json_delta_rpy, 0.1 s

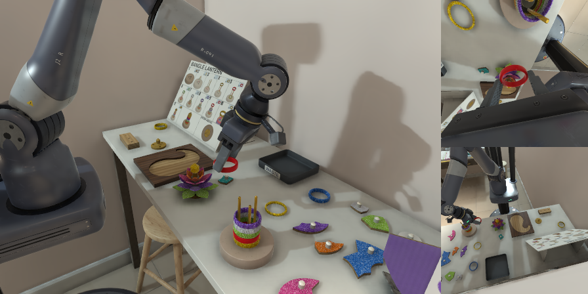R 437 -181 965, -21 36 -91, -87 -50 0, 58. Base. Camera 127 -690 1286, 45 78 -44, 86 -50 0

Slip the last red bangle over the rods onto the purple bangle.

{"arm": {"position": {"x": -2.3, "y": -22.4, "z": 1.8}, "grip": 0.47}}
